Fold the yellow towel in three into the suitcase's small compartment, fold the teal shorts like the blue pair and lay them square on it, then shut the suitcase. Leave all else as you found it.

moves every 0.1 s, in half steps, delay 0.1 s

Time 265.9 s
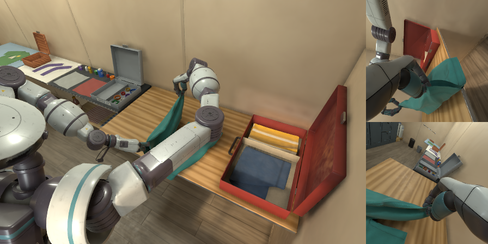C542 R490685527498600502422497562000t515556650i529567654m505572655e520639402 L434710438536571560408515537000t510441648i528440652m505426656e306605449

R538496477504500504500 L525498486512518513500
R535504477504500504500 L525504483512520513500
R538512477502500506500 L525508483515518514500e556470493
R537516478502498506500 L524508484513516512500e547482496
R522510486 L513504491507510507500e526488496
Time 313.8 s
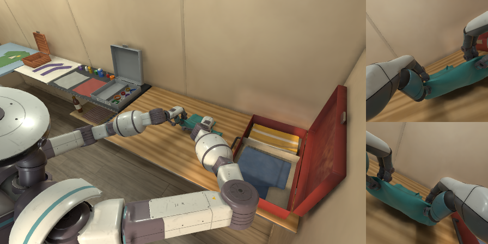C542 R526720481507593536548465580003t523551651i528576654m506573653e534655329 L489721503528593523451534420004t524451651i531427654m506427654e348705461

R510462520t503528487 L510462520499500501500i498523490
R509460522499500501500i501476490e499472517 L509462522497498503500t502471487
R510460520497500503500t503529487 L510458520i498524490m500513494
R512460519 L509460519499500501500
R509466519497500500500 L509464519497502500500e513472512
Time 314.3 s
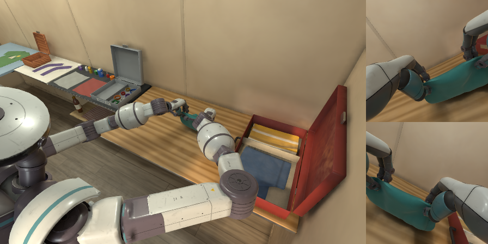C542 R529709487505594533549469581003t523551651i529576654m506573654e533648334 L492710510526594521451531419003t525451651i534428655m505428654e353698463

R506478513i500475490m501489495 L505478512t501470487
R501492504 L501492504500500500500
hold
Rm500489495 Li495524490m501513494
hold
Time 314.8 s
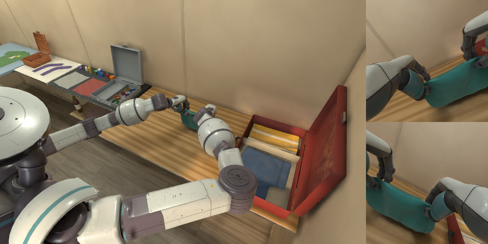C542 R529707488506594533549469581003t523551651i527576654m506573654e533646336 L492708511526594520451531419003t524451651i531427655m505428654e354696464

Lt501470486
Lt502469486i499525489
hold
hold
Lm502514494
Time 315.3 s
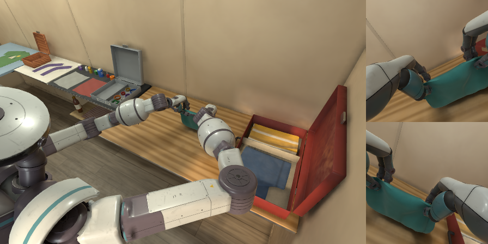C542 R529707488506594533549469581003t523551651i527576654m506573654e533646335 L492708511526594520451531419003t525452652i535428655m505428654e354696464

hold
hold
hold
R501482507500502500500 L501482510500502500500
R499466514 L502464517
R499458517500504500500 L502456520500504500500
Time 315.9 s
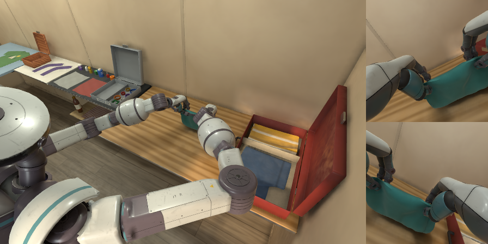C542 R530705489506594533550469581003t523551651i527576654m506573654e533645337 L492706512526594520450531419003t526452652i536428655m507428655e355694465

R499460517e496478517 L502460520
R499458517500504500500e496474517 L502460523500504500500
R499458517500504500500 L503458521500504500500
R499462517500504500500 L503458521500504500500
R499458517501504499500 L502458520500504500500e502470511
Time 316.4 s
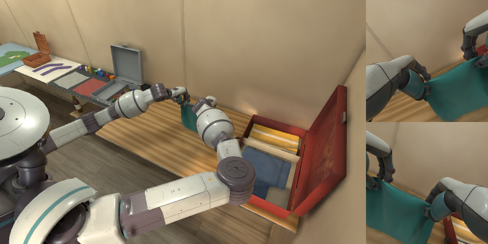C542 R529692494507594532553469579003t523551651i527576654m506573654e532640341 L493694519527595519447531421003t526452652i536428655m507428655e357687468

R484460515501508499500 L492458524501508499500e488470513
R469458514501514499500 L481460527501514499500e476476516
R461456513500516497500 L477458531502516496500e474478515
R461460513500514497500 L476460530502514496500
R464458513503514497500 L478458530500514497500
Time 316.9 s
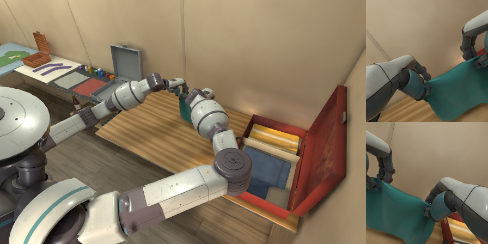C542 R523682498511594532560468573003t523551651i527576654m506573654e529635348 L490684525530594517440532427003t526452652i536428655m507428655e352680472

R467462511501516499500 L481460527501516499500
R465460512501516499500e485478535 L480458529503516497500
R462460512500514497500e484476536 L477460528501516499500
R460468509500514497500e482478537 L479468524500514497500
R461474508500514497500 L480474520500514497500
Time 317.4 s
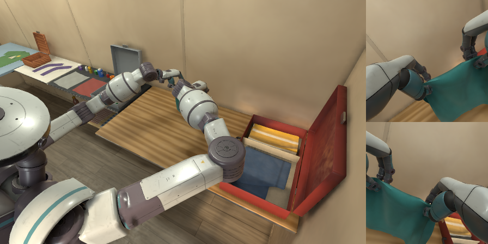C542 R512671501517593532570466563003t522551651i527576654m506573654e525630357 L484672533534593514430535437003t526452652i536428655m507429655e347674475

R463480506500516497500t504530486 L481482517501514499500
R463484506500516497500 L481482517501516499500
R463482506501514499500 L479480519500516497500
R461480508500514500500e478480536 L479480519500514497500
R460480506499514499500 L481480517501514499500
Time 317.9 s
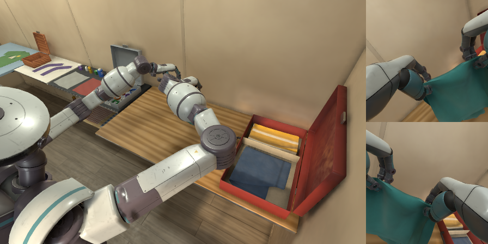C542 R503667502522593531577464553003t522551651i527576654m506573654e520627366 L479668538536593510423536447003t527452652i536428655m507429655e343671476

R460478506500514497500 L481480517501514499500
R463480506500516497500 L481480517500514497500
R463482506500516497500 L481480517499516499500
R461482508500514497500 L481480517500516500500
R463482506499514499500e469482538 L482480516501514499500
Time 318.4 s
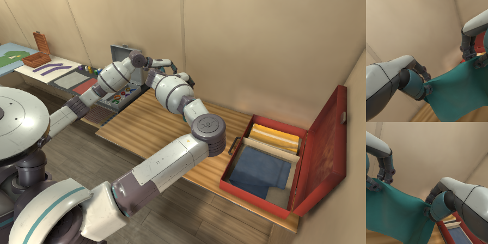C542 R493662504527592528583463542003t522551651i527576654m506573654e513624377 L474663542538592506417537458003t527452652i536428655m507429655e342668477

R479488503 L490488509
R493494501
hold
hold
hold
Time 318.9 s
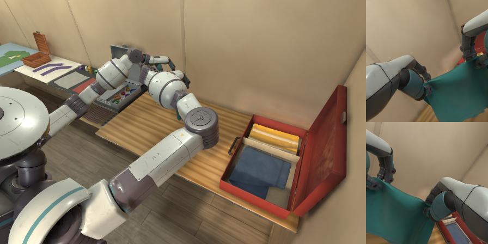C542 R489660504529592526585463538003t522551651i527576654m506573654e510622380 L472661544539592504415537462003t527452652i536428655m507429655e342667477

hold
L496498501
R499498501
hold
hold
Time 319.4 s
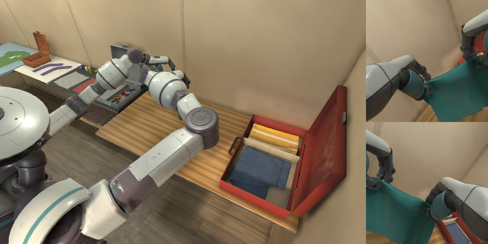C542 R489659505529592526585463538003t522551651i527576654m506573654e510622380 L471661544539592504415537462003t527452652i536428655m507429655e342667478

hold
hold
hold
hold
hold
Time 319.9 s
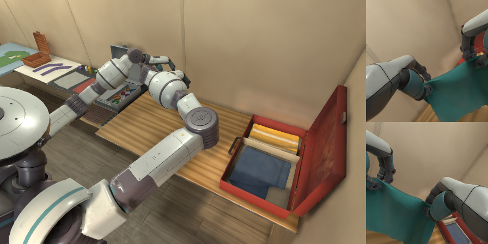C542 R489659505529592526585463538003t522551651i527576654m506573654e510622380 L472661544539592504415537462003t527452652i536428655m507429655e342667478

hold
hold
hold
hold
hold
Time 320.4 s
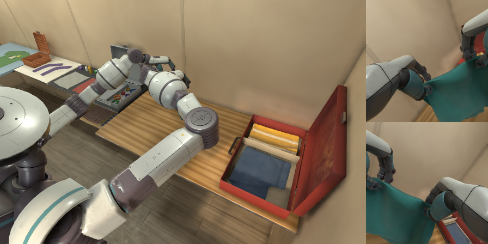C542 R489659505529592526585463538003t522551651i527576654m506573654e510622380 L472661544539592504415537462003t527452652i536428655m507429655e342667478

hold
hold
hold
hold
hold
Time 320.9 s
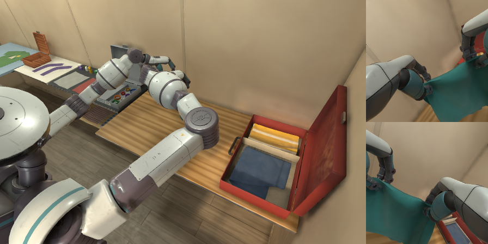C542 R489659505529592526585463538003t522551651i527576654m506573654e510622380 L472661544539592504415537462003t527452652i536428655m507429655e342667478

hold
hold
hold
hold
hold
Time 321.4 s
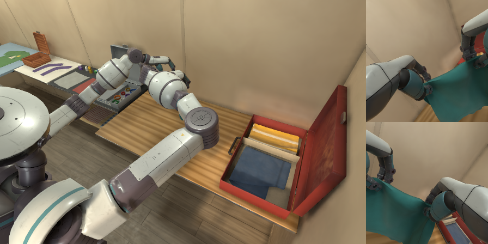C542 R489659505529592526585463538003t522551651i527576654m506573654e510622380 L472661544539592504415537462003t527452652i536428655m507429655e342667478

hold
hold
hold
hold
hold
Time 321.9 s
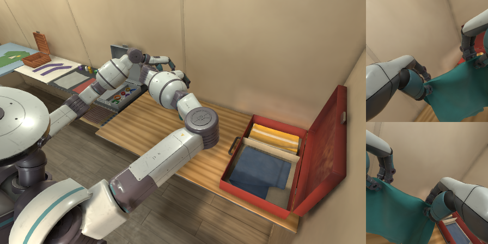C542 R489659505529592526585463538003t522551651i527576654m506573654e510622380 L472661544539592504415537462003t527452652i536428655m507429655e342667478

hold
hold
hold
hold
hold
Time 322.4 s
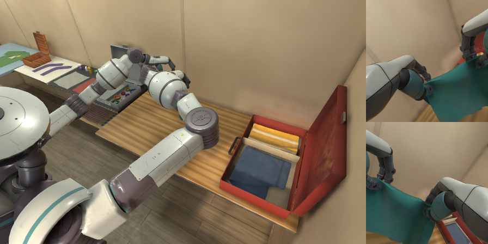C542 R489659505529592526585463538003t522551651i527576654m506573654e510622380 L472661544539592504415537462003t527452652i536428655m507429655e342667478

hold
hold
hold
hold
hold
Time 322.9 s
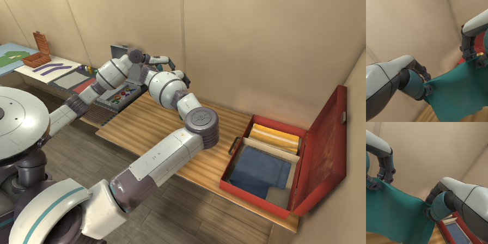C542 R489659505529592526585463538003t522551651i527576654m506573654e510622380 L472661544539592504415537462003t527452652i536428655m507429655e342667478

hold
hold
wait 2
B500500499
B502503494
B505507485
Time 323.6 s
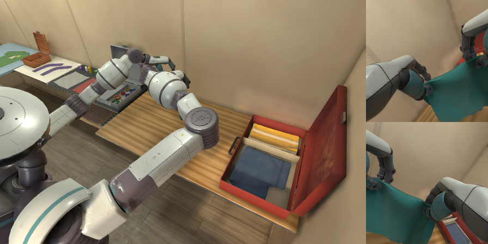C542 R490659504529592526585463538003t522551651i527576654m506573654e510622380 L473661544539592504415537463003t527452652i536428655m507429655e342667478

B509511475
B512515466
B516519457
B519523448
R500500500 B522526440
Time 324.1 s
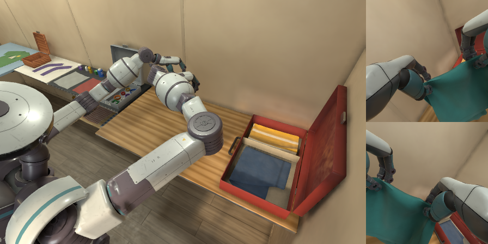C542 R508659497532592522589463527003t522551651i527576654m506573654e514622369 L496661538539592499411537473003t527452652i536428655m507429655e362667490

B524528434
B526530429
B527531425
Lt499468485 B528532422
B529533421
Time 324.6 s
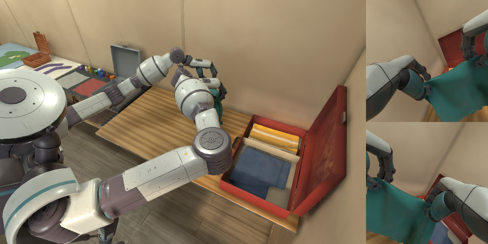C542 R544660473537592513593463503003t521551651i527575654m506573654e516622347 L544661516537592489407537497003t527452652i536428655m507429655e403667505

B530534420
Rt505530486 B530534421
B528533424
B527531427
B525529431
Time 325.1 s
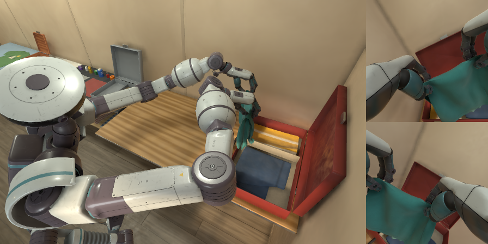C542 R579660432539592500589463473003t521551651i527575654m506573654e512622324 L592661473532592478411537527003t527452652i536428655m507430655e450667508

R499496496501502499500m501488494 B523526437
R499498499 B520524444
B517521452
B514517460
B511513470
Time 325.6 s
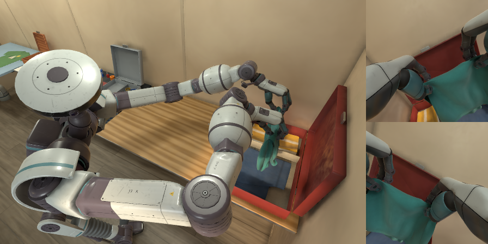C542 R593660401538592493581463455003t520550651i527575654m506573654e506622309 L614661439527592472419537545003t527452652i536428655m507430655e482667502

B507509479
B504505489
hold
hold
hold
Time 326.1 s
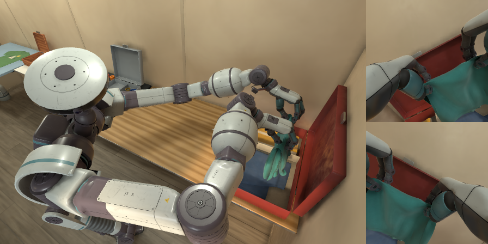C542 R595660395538592491579463452003t520550651i527575654m506573654e504622306 L617661431526592471421537548003t527452652i536428655m507430655e488667500

hold
hold
hold
hold
hold
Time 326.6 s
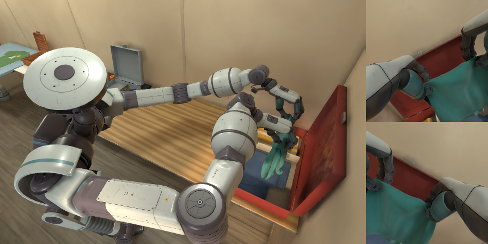C542 R595660395538592491579463452003t520550651i527575654m506573654e504622306 L617661431526592471421537548003t527452652i536428655m507430655e488667500

hold
hold
hold
hold
hold
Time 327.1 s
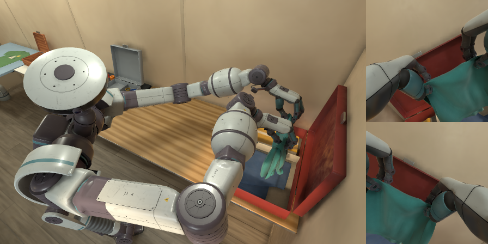C542 R595659395538592491579463452003t520550651i527575654m506573654e504622307 L617661431526592471421537548003t527452652i536428655m507430655e488667500

hold
hold
hold
hold
hold
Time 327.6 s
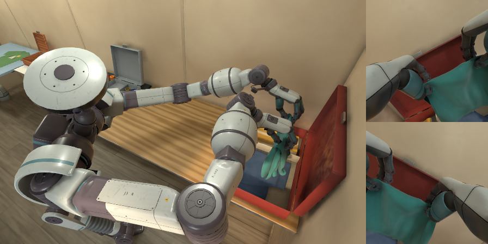C542 R595659395538592491579463452003t520550651i527575654m506573654e504622307 L617661431526592471421537548003t527452652i536428655m507430655e488667500

hold
hold
hold
hold
hold
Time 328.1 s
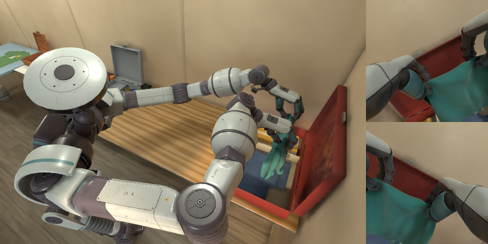C542 R595659395538592491579463452003t520550651i527575654m506573654e504622307 L617661431526592471421537548003t527452652i536428655m507430655e488667500

hold
hold
hold
hold
hold
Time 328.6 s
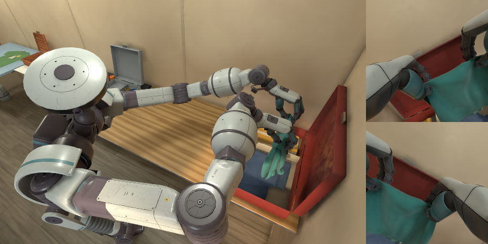C542 R595659395538592491579463452003t520550651i527575654m506573654e504622306 L617661431526592471421537548003t527452652i536428655m507430655e488667500

hold
hold
hold
hold
hold
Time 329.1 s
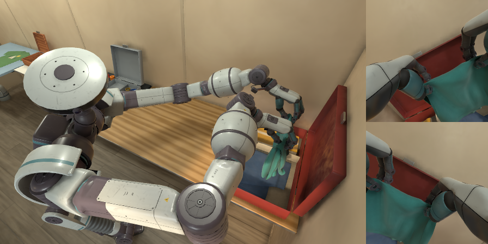C542 R595659395538592491579463452003t520550651i527575654m506573654e504622306 L617661431526592471421537548003t527452652i536428655m507430655e488667500

hold
hold
hold
R507508496499500499500 L509508498499500499500
R516516494497500497500 L516518494497500497500
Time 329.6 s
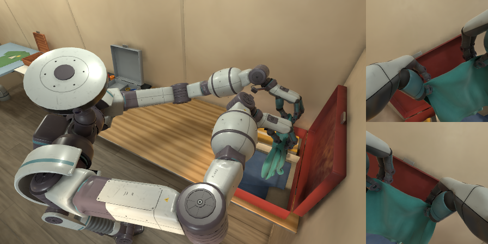C542 R595660395538592491579462452003t520550651i527575654m506573654e504622307 L617661431526592471421538548003t527452652i536428655m507430655e489667500

R522522491498500494500 L522522491496500496500
R523520493498500494500 L522520491498500494500
R520520493496500496500 L520520493498500494500
R519520491496500496500 L519520494498500494500
R519520491498500494500 L517520493496500496500
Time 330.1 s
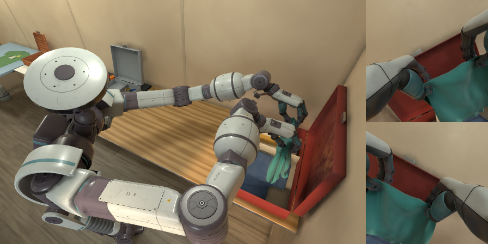C542 R601665392542590488578458453003t520551651i527575654m506573654e505626307 L623667429530590468422542547003t527452652i536428655m507430655e490671496

R519520491498500494500e501506501 L519520491496500496500
R516522494498500494500e500504500 L516524494498500494500
R512524495498500494500 L513526496498500494500
R510528496498500494500 L510528496496500496500
R510530496496500496500 L509528495496500496500
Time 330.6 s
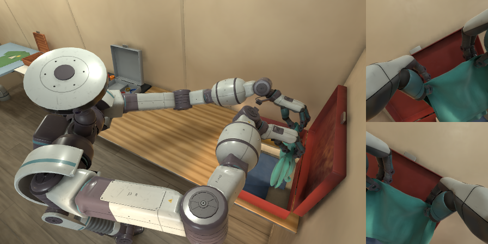C542 R606672391546587486575453454003t520551651i527575654m506573654e506629308 L628674428534587465424547545003t527452652i536428655m507430655e490675492

R512528495496500496500 L510528496498500494500
R510526496499500496500 L510528496
R509528495499500496500 L510528496499500496500
R509530495499500496500e502508506 L510526496498500494500
R504532499497500497500e502512506 L504532499
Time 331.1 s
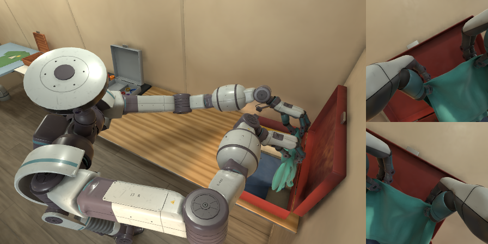C542 R609680389549586485574450455003t520551651i527575654m506573654e506633309 L631681427537586464426551545003t527452652i536428655m507430655e489680490

R499530501e501518501 L499534501
R494536502499500499500e501518501 L494536502
R497534503e502514506 L496532501499500499500
R496536504 L496534501
R494536502499500499500 L497536503499500499500
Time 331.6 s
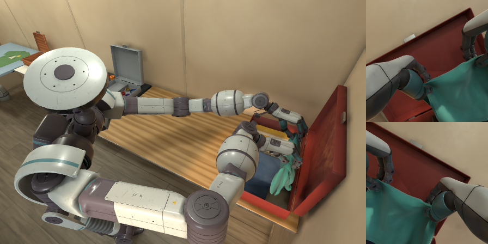C542 R608690390550585484573448456003t520551651i527575654m506573654e507638310 L631692427538585463427552544003t527452652i536428655m507430655e487686490

R496534501 L497534503
R497534503 L496534501
R497520503 L497520503
hold
R499498499
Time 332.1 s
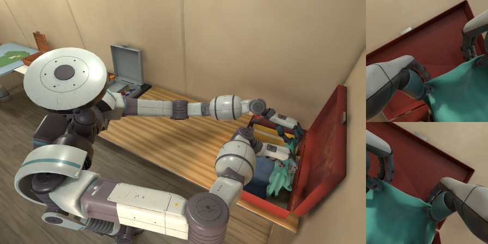C542 R608697390551584483573447456003t520551651i527575654m506573654e507642310 L630698427539584463427553544003t527452652i536428655m507430655e485689490

L499498499
hold
hold
hold
L500500497
hold
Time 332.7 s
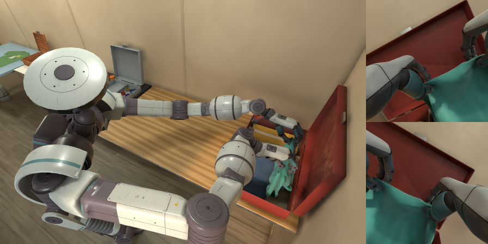C542 R608697390551584483573447456003t520551651i527575654m506573654e507642310 L630698427539584463427553544003t527452652i536428655m507430655e485689490

hold
R501500499
hold
hold
hold
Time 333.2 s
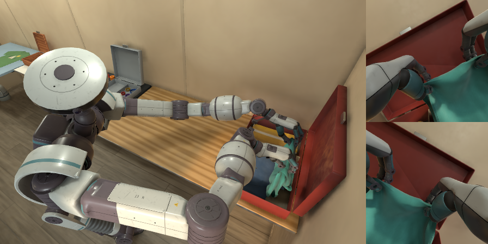C542 R608697390551584483573447456003t520551651i527575654m506573654e507642310 L630698427539584463427553544003t527452652i536428655m507430655e485689490

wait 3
R487500506501500501500e500494500 L488502508501502501500e493498517
R477502513503500503500e500494500 L478502514503502503500
R475502517503500503500e501498504 L473500518501500504500
R475502517502500506500 L474504515502500506500
R474504515502500506500 L476504516502500506500
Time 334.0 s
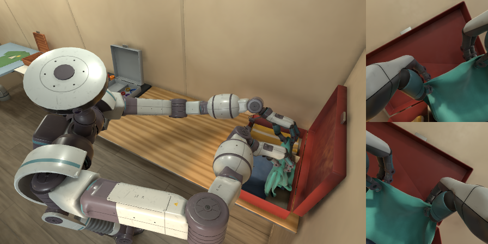C542 R602697394548587485575451455003t520551651i527575654m506573654e507642310 L624699431535587465425549545003t527452652i536428655m507430655e482690495

R475506514504502504500 L475504514502500506500
R478506514505502506500 L477506513502502506500
R478506514504500507500 L478506514505502506500
R478508514502500506500 L478508514504500507500
R478510514504500507500e501498504 L479508513504500507500
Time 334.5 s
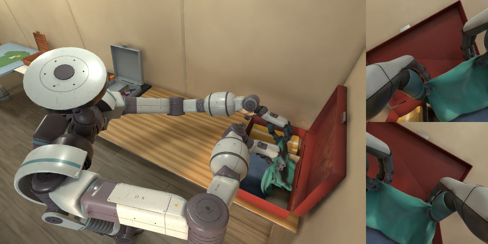C542 R596699397544589488577456453003t520551651i527575654m506573654e507643310 L618701434531589467423544546003t527452652i536428655m507430655e479690501

R479510513504500507500 L478510514504500507500
R479508513504500507500 L479508513504502507500
R481512512504500507500 L481512512504502507500
R484510509504500504500 L484510509504500504500
R485512508504500504500 L484512509504500504500
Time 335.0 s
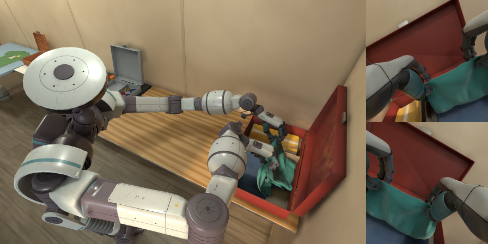C542 R590703400538592492580463452003t520550651i527575654m506573654e507644311 L613704437526592471420537548003t527452652i536428655m507430655e476690505

R484512509502502506500 L485512510502500506500
R485512510502502506500 L485512510502500506500
R485512510502500506500 L487512509502502506500
R491508505 L491506505
L499500501501500501500
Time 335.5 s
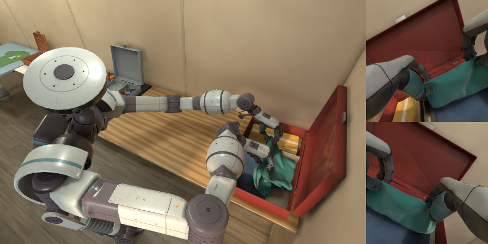C542 R586706403534594494581468451003t520550651i527575654m506573654e507647311 L609707440521594473419533549003t527452652i536428655m507430655e475691508

hold
hold
hold
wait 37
R491508505503500503500 L491508505501500501500
R484516509504500504500e500504500 L484516509504500504500
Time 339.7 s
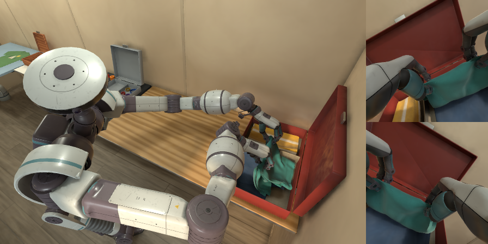C542 R586706403533594494581468451003t520550651i527575654m506573654e507647311 L609707440521594473419532549003t527452652i536428655m507430655e474691508

R481518512504500504500 L481520512504500507500
R482516513502500506500 L481516512504500507500
R482518510504500507500 L481518512504502507500
R482518510504500507500 L482520510504502507500
R482520510505500509500 L482522510505500509500
